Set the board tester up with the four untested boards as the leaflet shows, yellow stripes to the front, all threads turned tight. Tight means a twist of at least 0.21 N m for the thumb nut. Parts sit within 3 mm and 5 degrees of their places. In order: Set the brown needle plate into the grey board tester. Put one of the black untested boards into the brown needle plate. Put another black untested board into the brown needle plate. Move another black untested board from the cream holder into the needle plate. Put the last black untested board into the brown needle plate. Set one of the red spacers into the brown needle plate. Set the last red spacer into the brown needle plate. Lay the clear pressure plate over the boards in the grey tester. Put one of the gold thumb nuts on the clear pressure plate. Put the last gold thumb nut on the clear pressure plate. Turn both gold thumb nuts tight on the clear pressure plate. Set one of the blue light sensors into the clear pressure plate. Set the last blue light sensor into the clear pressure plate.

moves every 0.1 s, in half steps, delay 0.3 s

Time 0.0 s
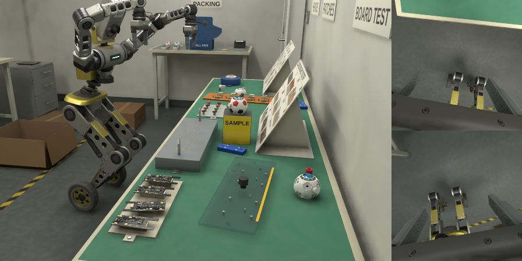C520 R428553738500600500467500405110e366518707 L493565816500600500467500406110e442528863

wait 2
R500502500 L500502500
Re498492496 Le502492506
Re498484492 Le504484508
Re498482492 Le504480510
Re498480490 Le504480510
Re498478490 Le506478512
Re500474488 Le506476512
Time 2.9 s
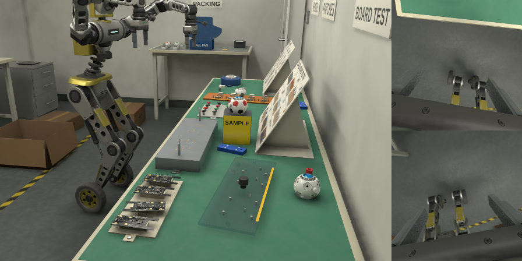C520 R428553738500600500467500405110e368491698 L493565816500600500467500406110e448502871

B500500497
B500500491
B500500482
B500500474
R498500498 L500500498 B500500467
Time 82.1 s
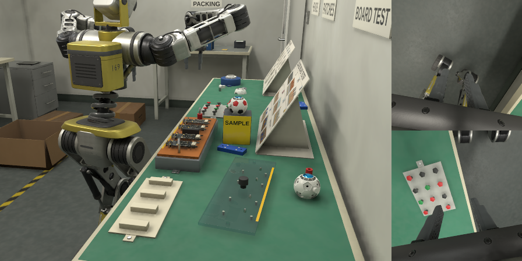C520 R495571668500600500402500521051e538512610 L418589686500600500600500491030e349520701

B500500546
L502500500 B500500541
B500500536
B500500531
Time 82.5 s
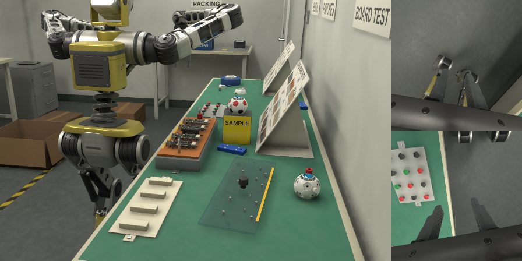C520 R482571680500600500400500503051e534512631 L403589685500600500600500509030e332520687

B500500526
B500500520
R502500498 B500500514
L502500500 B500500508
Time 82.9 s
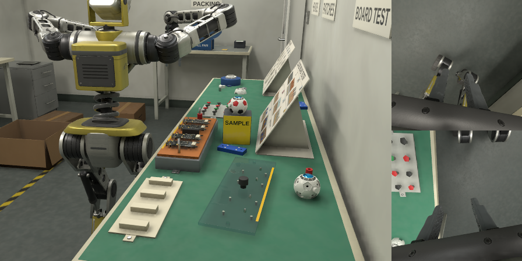C520 R472571687500600500400500492051e529512644 L393589683500600500598500520030e323520677

B499500503
B494500498
B486500494
B476500491
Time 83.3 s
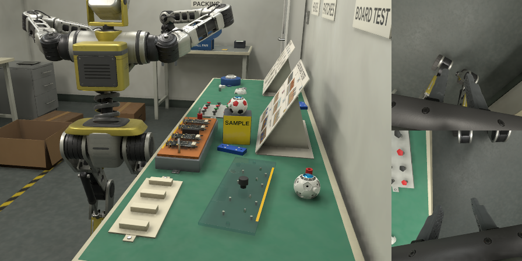C520 R468571690500600500401500487051e527512649 L390589682500600500597500524030e319520673

B466500488
B457501484
B450501481
B444501479
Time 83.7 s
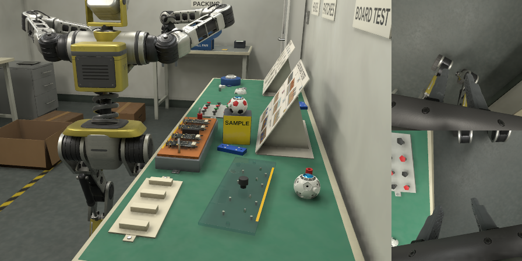C520 R469571683500600500401500489051e528512642 L390589677500600500597500523030e320520669

B440501478
B436502476
B434502475
B433501475
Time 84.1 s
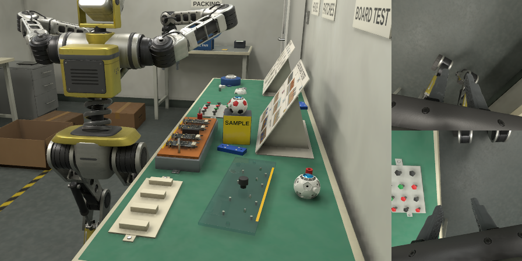C520 R471571659500600500400500494051e528512614 L393589657500600500598500518030e322520653

B433501475
R502500500 B435502476
L500500500 B439502477
B445501479
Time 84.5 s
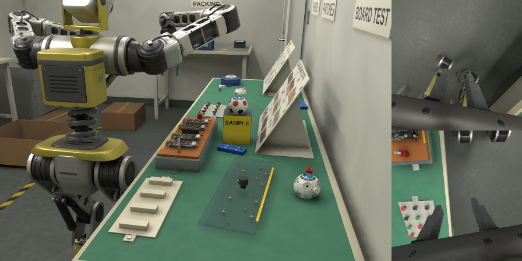C520 R472571625500600500400500502051e525512576 L394589629500600500599500510030e323520631

B451501481
R500500502 B457501484
R498500502 B465500487
B474500490
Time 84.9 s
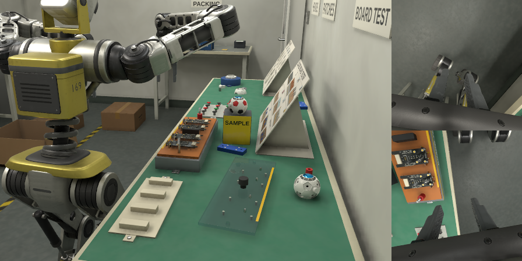C520 R471570594500600500400500509051e520513541 L393589603500600500600500503030e323520610

B484500494
hold
hold
hold
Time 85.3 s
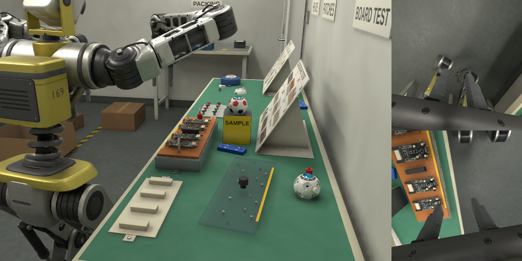C520 R469570575500600500401500513051e516512521 L392588588500600500600500499030e322520598

hold
hold
hold
hold
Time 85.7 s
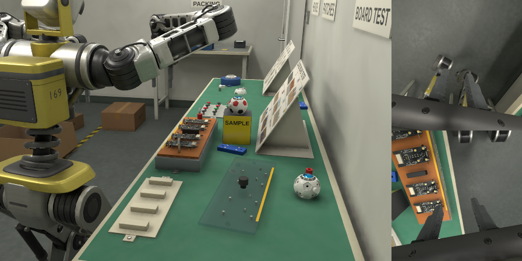C520 R469571574500600500401500514051e516512519 L392589587500600500600500498030e322520597

R524506483500492500500
R551514463500482500495
R575522448500474500500
R590526440500470500495
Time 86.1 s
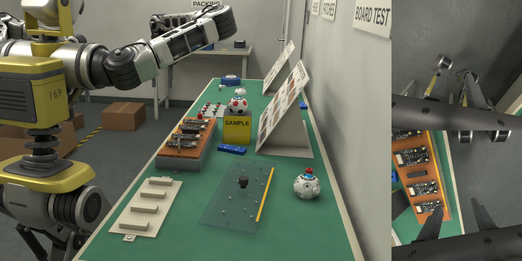C520 R470571574500600500401500513051e516512519 L392589587500600500600500498030e321520597

R596528432500468500500
R600528431500466500495
R602528431500464500500
R602528431498464498500
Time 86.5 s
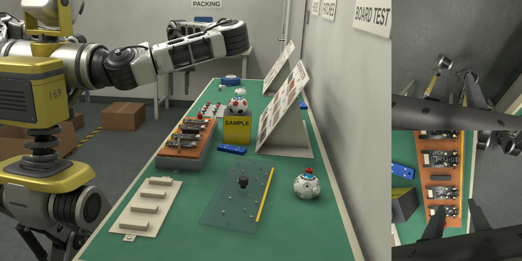C520 R487576562500600500400500493040e523521503 L392589587500600500600500498030e321520597

R600528431498464498500
R600526431500466498500
R602526431500466500500
R604528431500464500500e473546443
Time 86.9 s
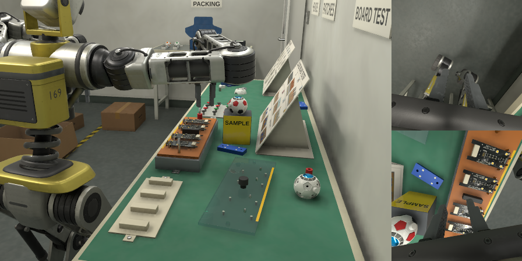C520 R510582546500600500406500466035e525535479 L392589587500600500600500498030e321520597

R604528431500464498500
R602528433500464498500
R602528431498464498500
R604526431500466498500e490512486
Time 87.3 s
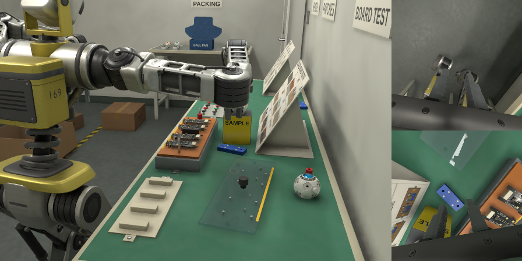C520 R532588531499600501418499443035e520546463 L392589587500600500600500498030e321520597

R604526433500466498500e494508492
R602528433500464498500e502498502
R602528433500464498500e510488512
R600528437500466498500e515484522
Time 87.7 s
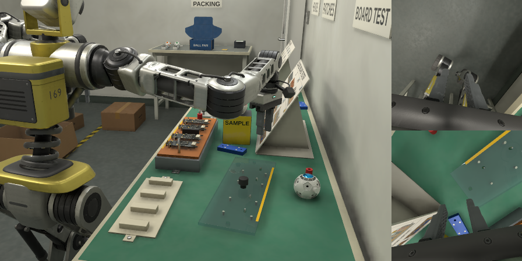C520 R555595515499600500436500423035e516550456 L392589587500600500600500498030e321520597

R587530446500470498500e517482528
R569534460500478498500e515484530
R545532475500486498500
R524526489500492496500
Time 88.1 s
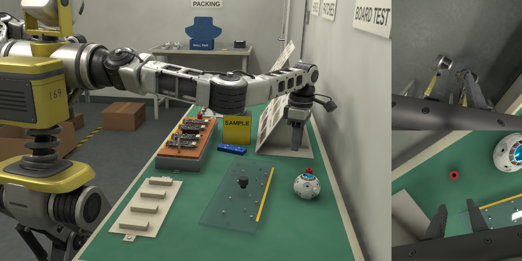C520 R578603499499600500460500408035e518548460 L392589587500600500600500498030e321520597

R510514498
hold
hold
hold
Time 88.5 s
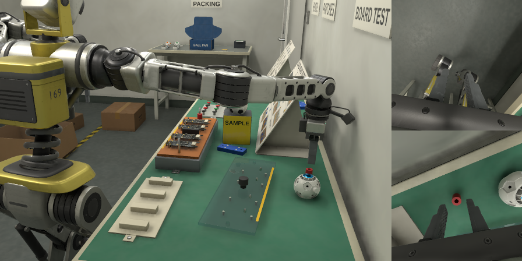C520 R584608495500600500467500406035e520546463 L392589587500600500600500498030e321520597

R500500500
hold
R498516500
R494544502
R494554504
